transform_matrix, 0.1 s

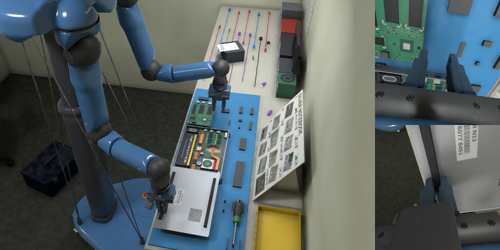R 346 -367 59, 0 1 -100, 100 -1 0, 11. L 476 214 91, 0 0 -100, 100 -1 0, 32. Base. Camera 618 -1194 1259, -15 73 -67, 98 19 -1
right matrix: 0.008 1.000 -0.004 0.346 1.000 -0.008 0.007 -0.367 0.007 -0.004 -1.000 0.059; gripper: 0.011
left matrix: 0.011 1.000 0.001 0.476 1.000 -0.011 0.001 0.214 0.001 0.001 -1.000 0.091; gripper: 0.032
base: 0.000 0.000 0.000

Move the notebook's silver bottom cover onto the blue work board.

right matrix: 0.011 1.000 -0.001 0.347 1.000 -0.011 0.001 -0.404 0.001 -0.001 -1.000 0.056; gripper: 0.006
left matrix: 0.010 1.000 0.000 0.476 1.000 -0.010 0.003 0.214 0.003 0.000 -1.000 0.090
